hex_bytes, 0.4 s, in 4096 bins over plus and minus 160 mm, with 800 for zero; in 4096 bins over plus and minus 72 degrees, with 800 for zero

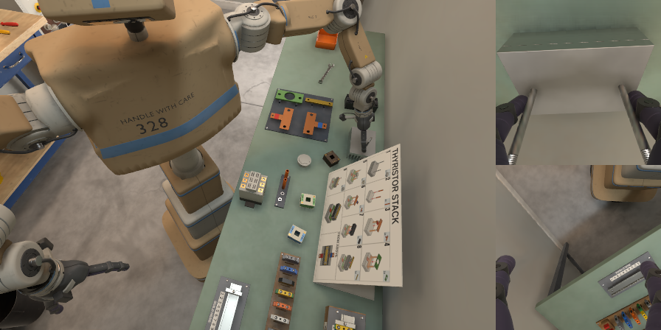R -347 628 66, 0 100 0, 82 0 57, 126, tips 0 -74 146, 0 74 147. L 472 855 644, 36 93 -10, 27 -1 96, 102, tips 0 59 147, 0 -60 147. Base. Camera 918, 0 86 52, 100 1 0

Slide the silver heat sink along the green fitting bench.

8008008008008008000008008008008008008008348167EB8008008004F0800800800800800800800800800
